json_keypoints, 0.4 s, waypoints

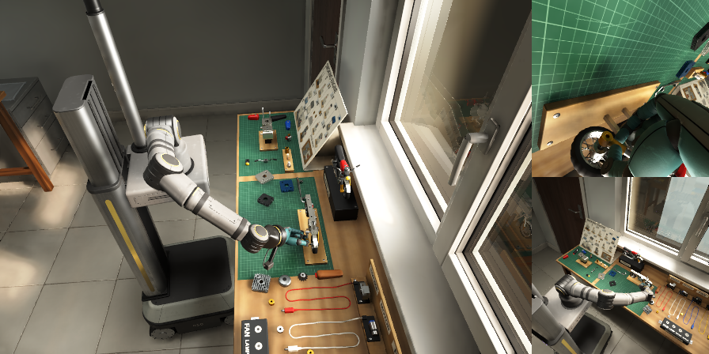R 465 -381 65, 91 -22 -34, 6 90 -44, 0, tips 15 29 90, 16 46 92, 6 37 55. Base. Camera 249 -1055 998, 10 72 -68, 98 -18 -5
{"arm": {"points": [355.9, -354.2, 105.6, 464.8, -390.1, 69.0, 465.9, -372.2, 60.3], "thumb": [15.1, 28.8, 90.0], "index": [15.6, 45.7, 91.8], "middle": [5.5, 36.9, 55.0]}, "base": [0.0, 0.0, 0.000]}

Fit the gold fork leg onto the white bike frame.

{"arm": {"points": [357.7, -356.9, 107.0, 466.7, -391.3, 69.2, 467.9, -373.0, 61.3], "thumb": [15.4, 31.2, 89.1], "index": [15.7, 43.3, 90.6], "middle": [5.5, 37.4, 54.5]}}
